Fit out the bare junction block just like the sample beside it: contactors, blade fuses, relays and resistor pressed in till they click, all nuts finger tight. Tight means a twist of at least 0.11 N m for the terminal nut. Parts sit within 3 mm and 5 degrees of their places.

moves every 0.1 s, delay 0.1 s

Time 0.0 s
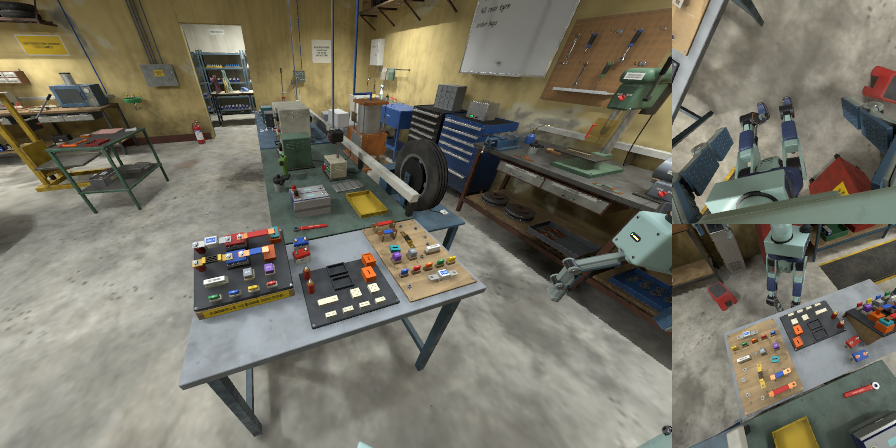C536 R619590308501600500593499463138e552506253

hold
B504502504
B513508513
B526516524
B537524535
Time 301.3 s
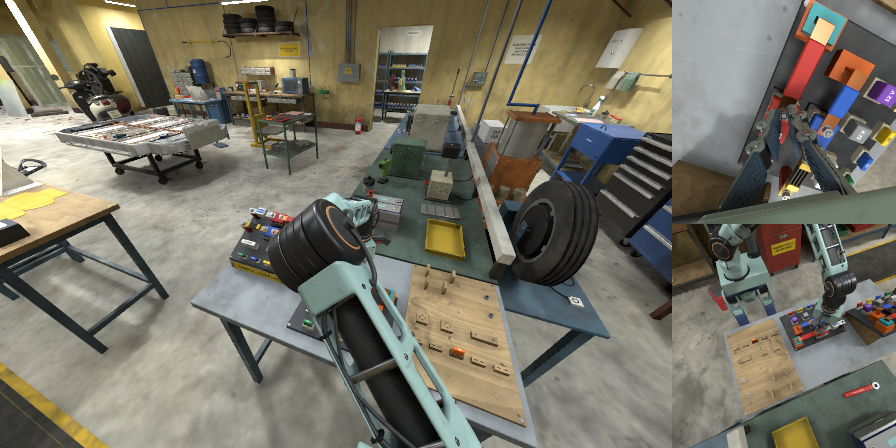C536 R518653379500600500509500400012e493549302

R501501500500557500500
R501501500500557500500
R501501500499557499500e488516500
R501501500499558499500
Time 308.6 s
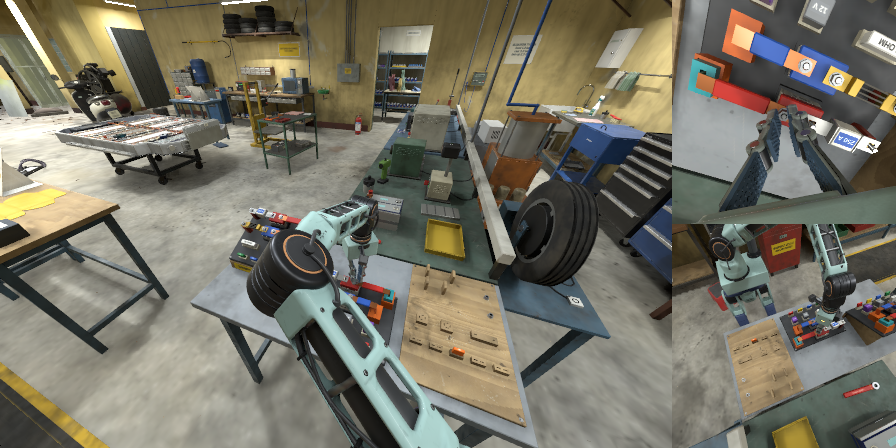C536 R519653379500600500404500472012e485559301

hold
hold
R500500500500499500510
hold
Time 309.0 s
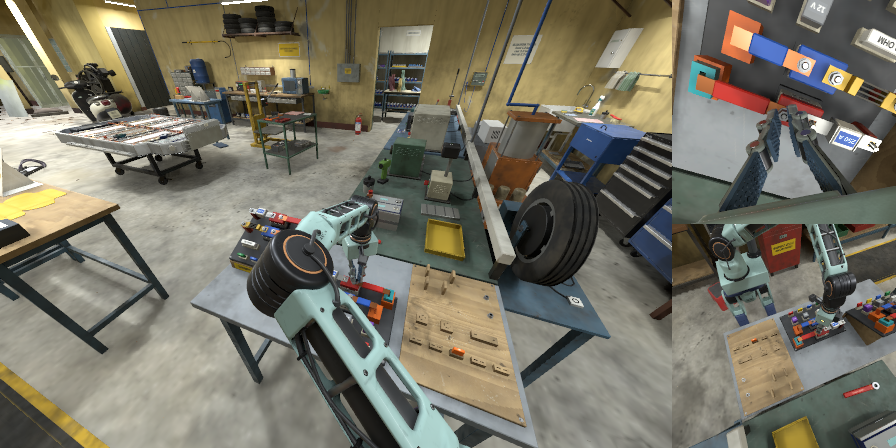C536 R519653379500600500404500473012e485559301

hold
hold
R500499500500487500500
R500496500500464500500e505492500
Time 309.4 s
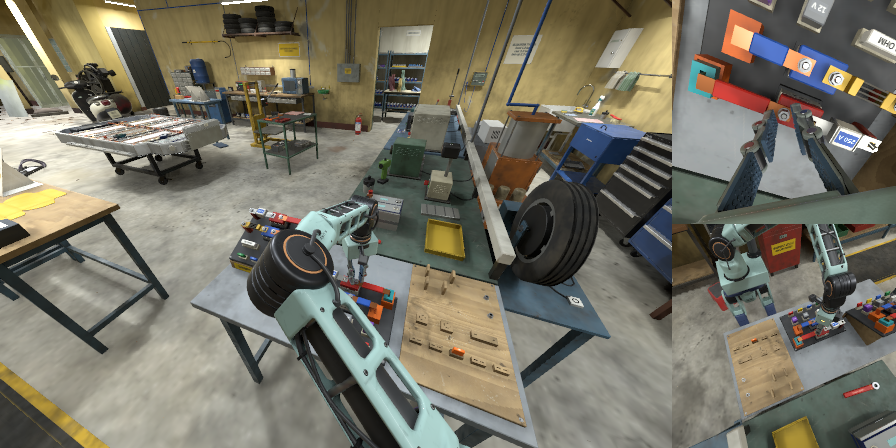C536 R519653379500600500404500473022e485559301

R500496500500448500500e507488499
R500498500500444499500e510486500
R500499500500443500500
R500499500500442500500e512487501
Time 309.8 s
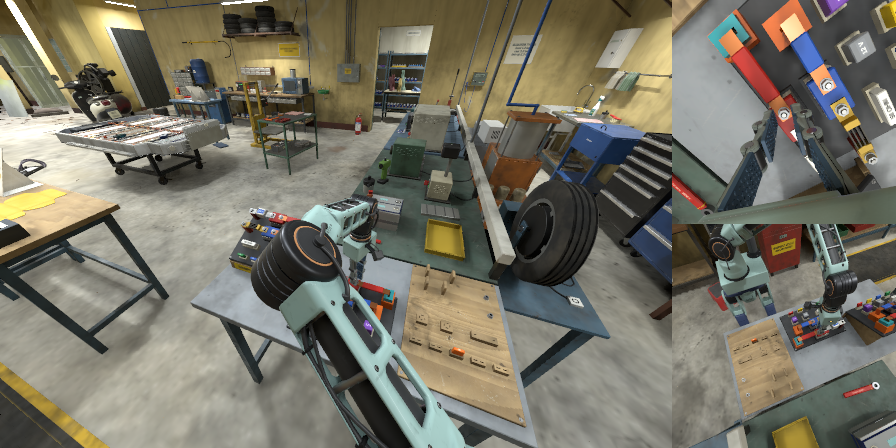C536 R518652379500600500442500418022e488555301

R501500500500443500500
R500500500500443500500
R501499500500443500500e513488501
R500500500500442500500
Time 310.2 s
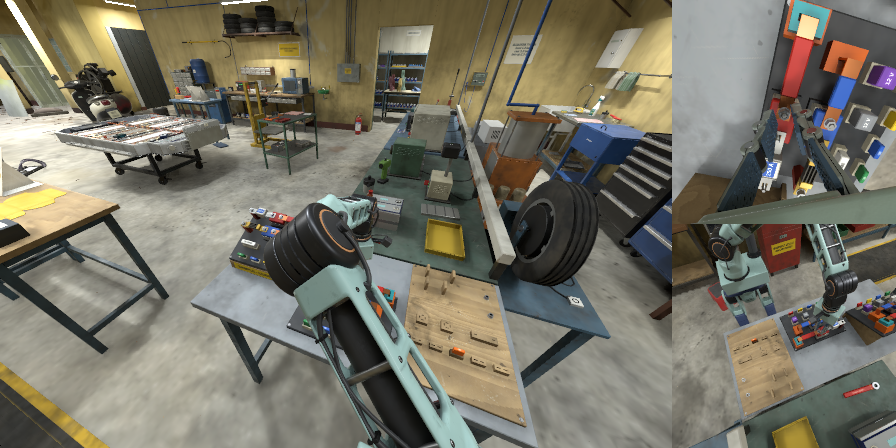C536 R518652379500600500536500407022e495547302

R499501499500442500500
R500500500500442500500e515489502
R500499500500443500500
R500500500500443500500
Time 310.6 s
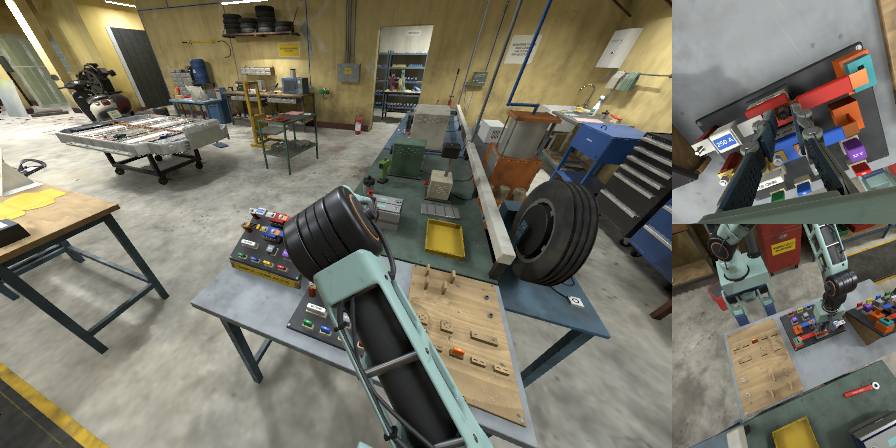C536 R518652379500600500591500458022e500543302

R500500500500442500500e516491502
R500500500499443500500
R499500500500442500500
R500499500500443500500e516493502
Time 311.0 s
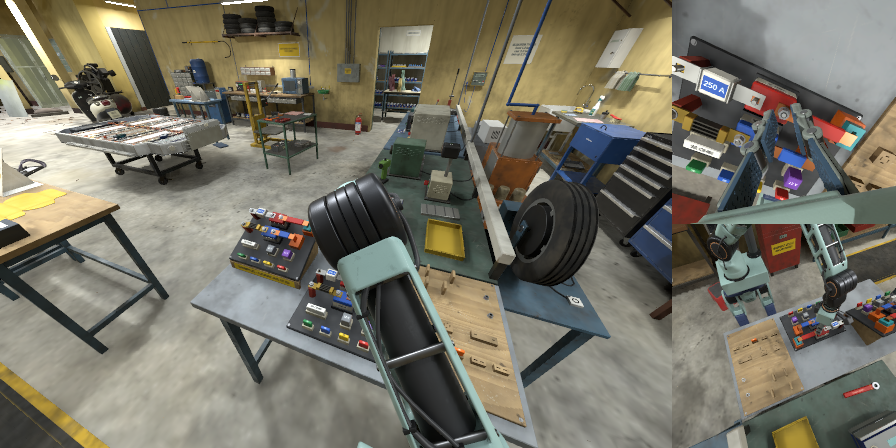C536 R518652379500600500585500552022e510538303

R501499499500443500500
R500500500500443500500
R500501500500443500500e516496503
R500502500500442500500
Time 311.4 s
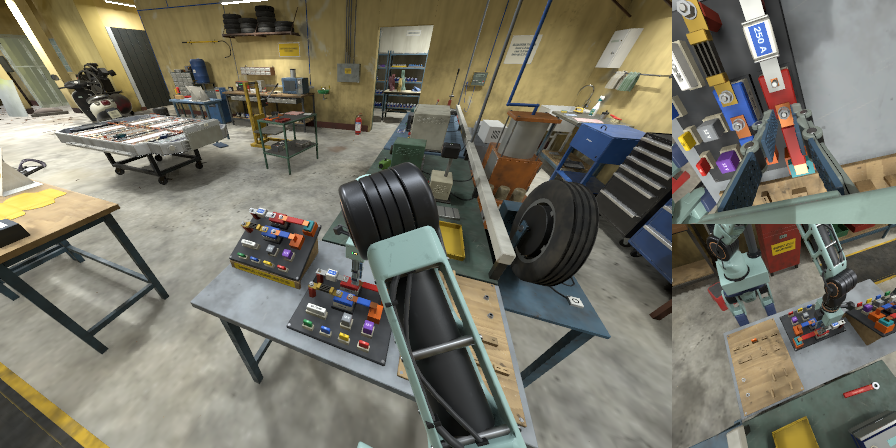C536 R518652379500600500515500599022e517536304

R500503500500443500500
R500502501500443500500e516498504
R500502500500456500500
R500501500500478501500
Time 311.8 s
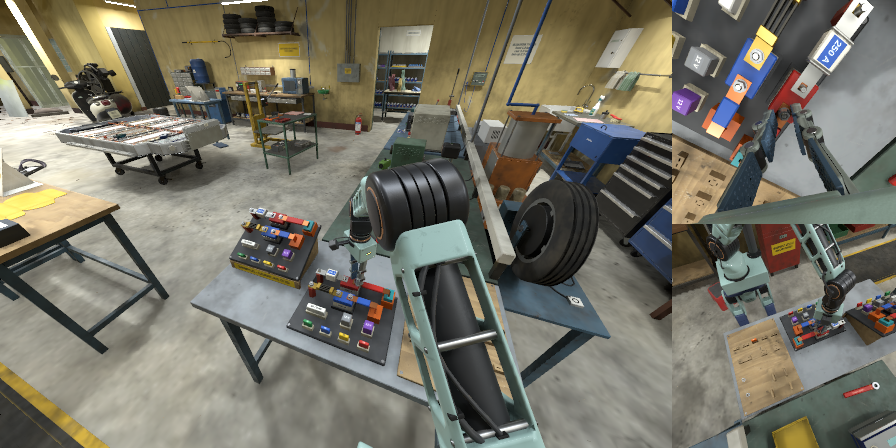C536 R518653380500600501443500582022e522535305

R500500500500495500478
R500500500500500500500
hold
hold
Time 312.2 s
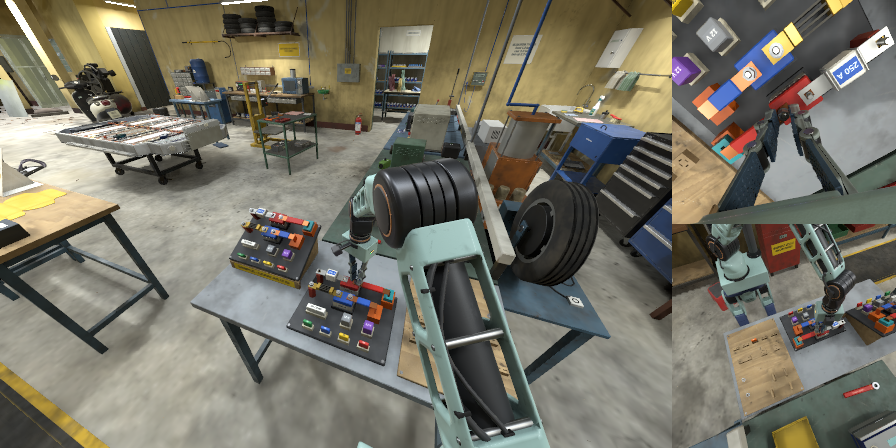C536 R518653380500600501428500569013e524535306

hold
hold
R500501500500513500500
R500501500499536500500e487503499
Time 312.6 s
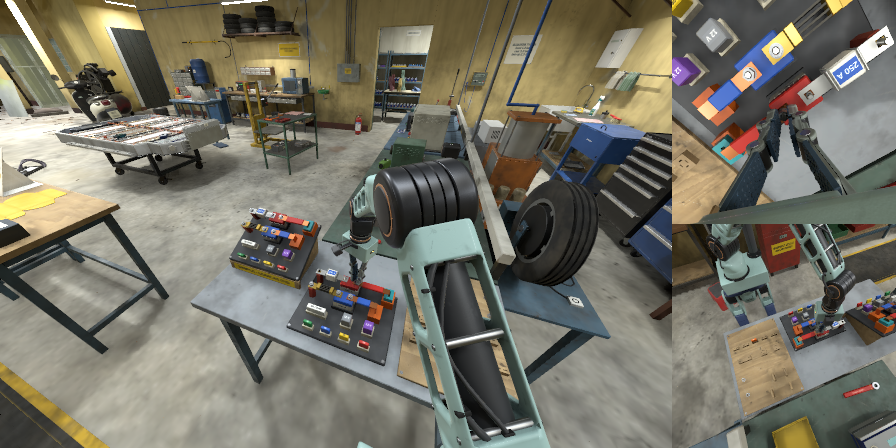C536 R518653380500600501428500570012e524535306

R500501500499552500500
R500501500500556500500
R500501500500557499500
R500501500500558499500e480506497
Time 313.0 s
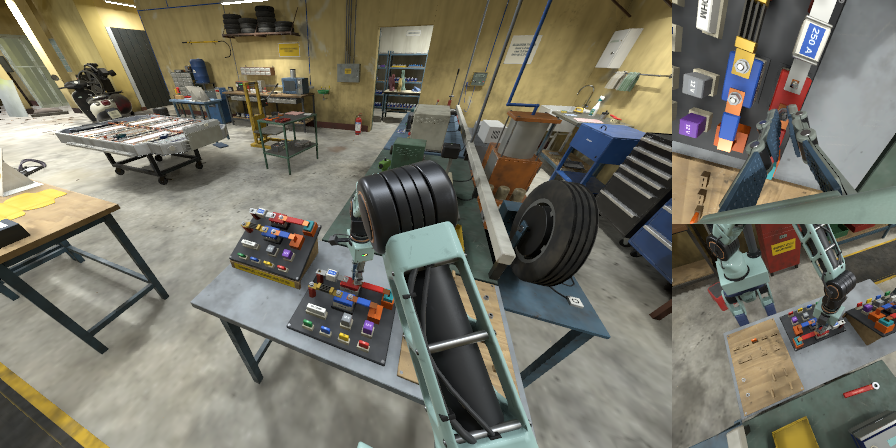C536 R518653379500600500487500599012e519536305

R500501500500557500500
R500501500500556500500e481508498
R500501500499558500500
R500501500500558499500
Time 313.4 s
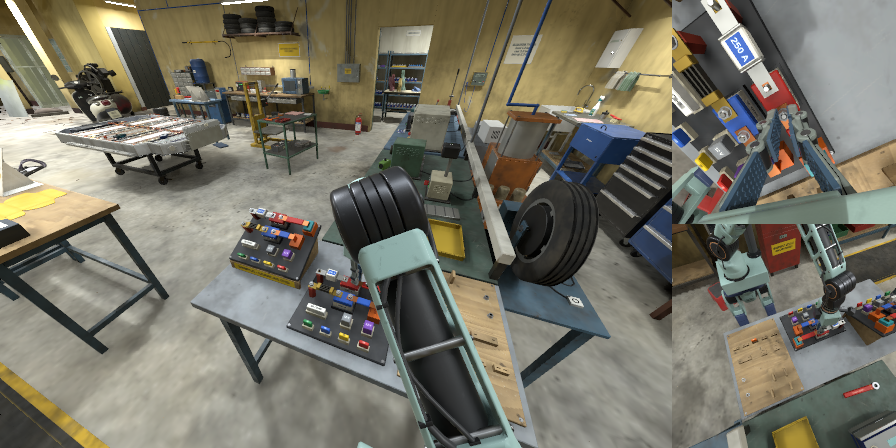C536 R518653379500600500567500574012e511538304

R500501500500558499500e481509498
R500501500500556500500
R500501500500557500500e482511498
R500501500500557500500
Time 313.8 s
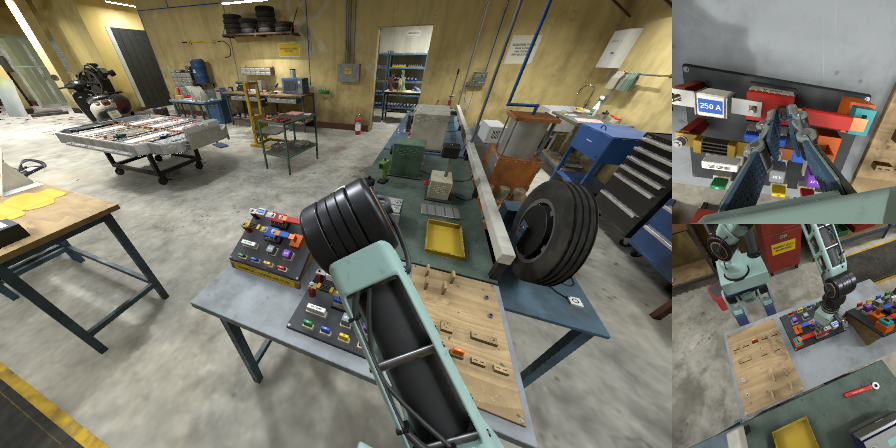C536 R518653379500600500600500496012e504542303

R500501500499557500500
R500501500499557500500e484513499
R500501500500557499500
R500501500500558499500
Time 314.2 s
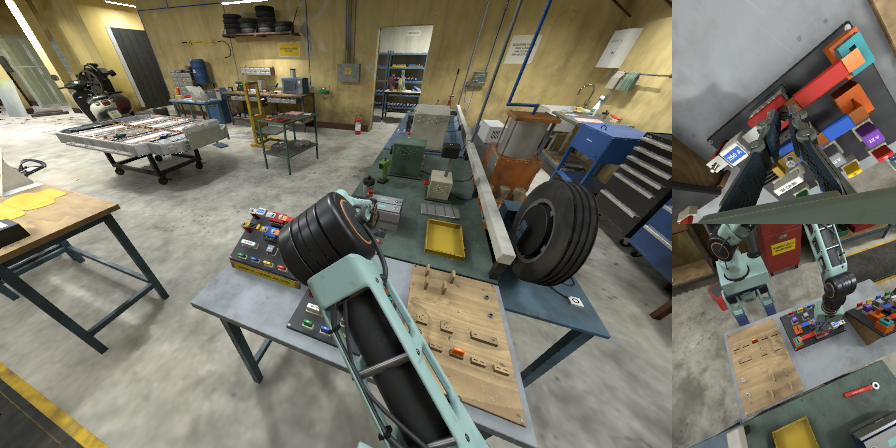C536 R518653379499600499562500422012e497547302

R501501500500557500500e485514499
R501501500500557500500
R500501500500555499500
R500500500500550499500e489514499
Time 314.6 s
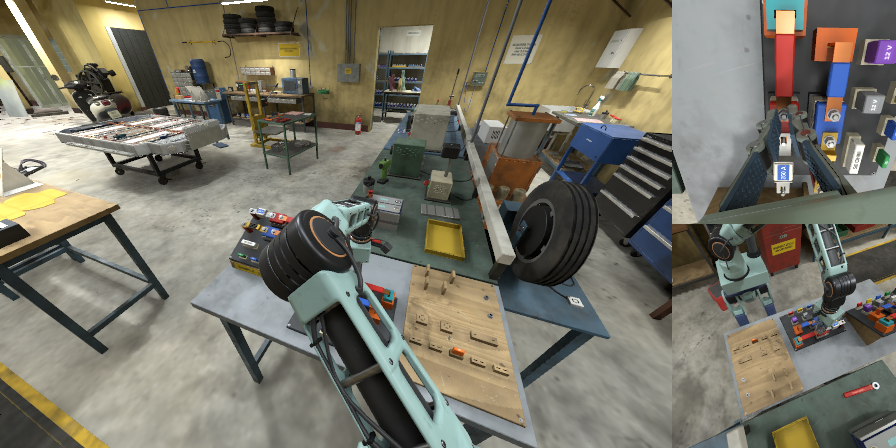C536 R519654379499600500480500402012e491553302

R500500500500547500500
R500500500500547500500
R500500500500537500500e492510500
R500501500500518500500
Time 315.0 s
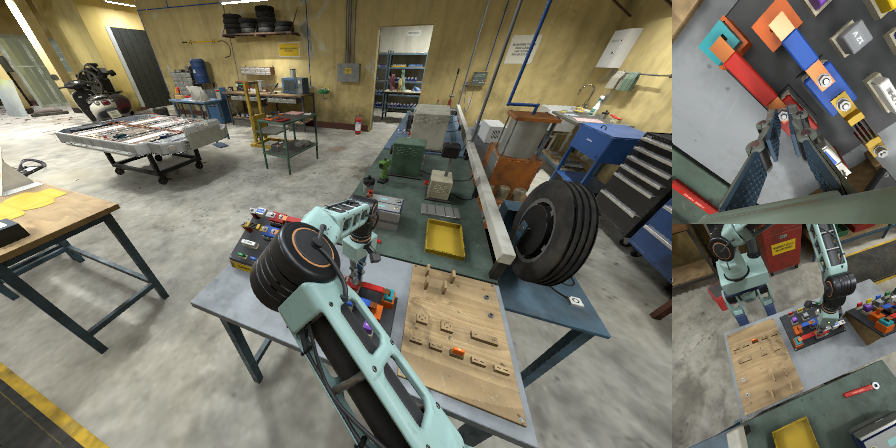C536 R518653379500600500416500445013e486558301

hold
hold
hold
hold
R500501500500501500510
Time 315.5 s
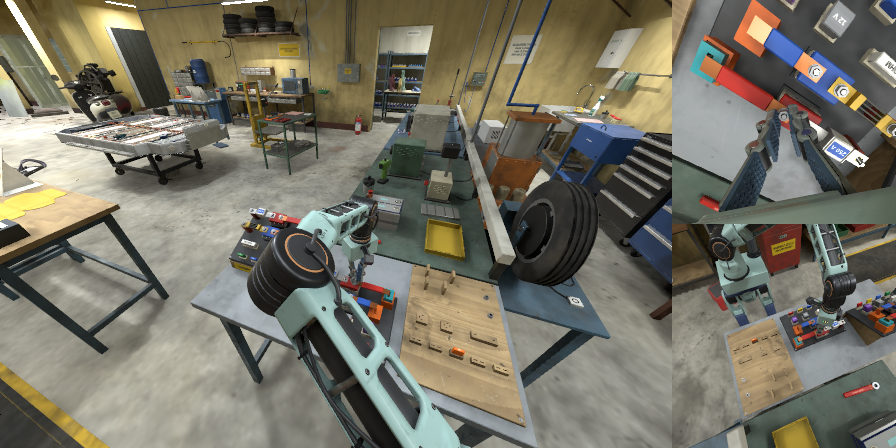C536 R519654379500600500412500453013e485559301

R500501500500501500508
hold
hold
hold
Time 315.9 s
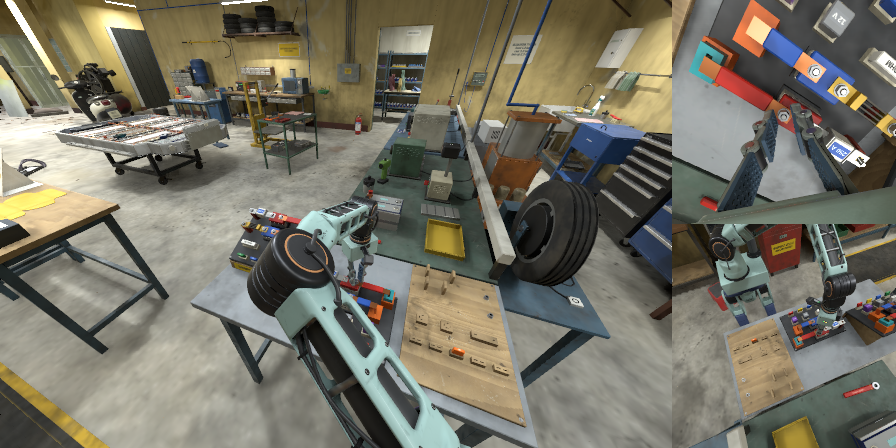C536 R518654379500600500411500454022e485559301

hold
R502487500500498500500
R506476499500495500508
R523477495500489500500
R542485491499483500500
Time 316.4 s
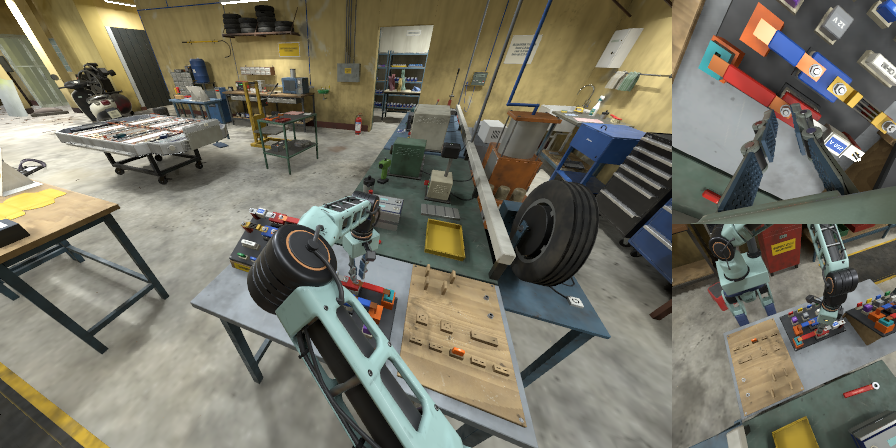C536 R521647379500600500414500449027e488554301

R552491489499480500500e522485507
R554497488500479500500e523488509
R554500488500479500500e525488510
R555500488500479500500e528489511
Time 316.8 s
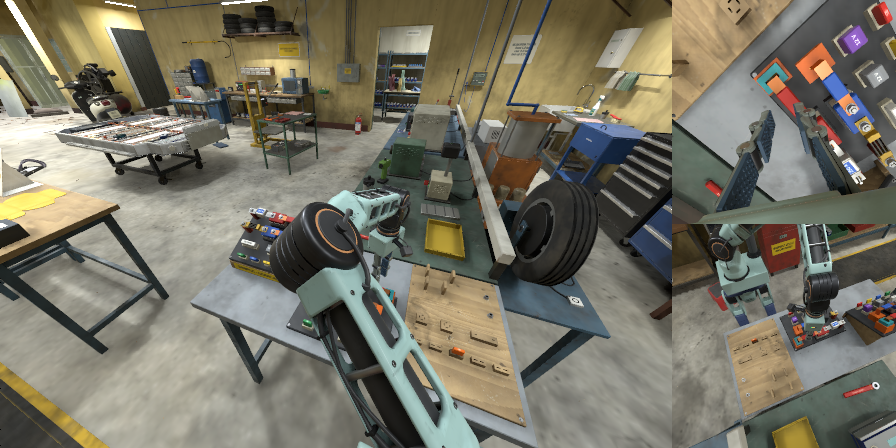C536 R540644375500600500430500428030e496549303

R555500488500479499500
R554500488500479499500
R554500489500479500500
R554500489500480500500
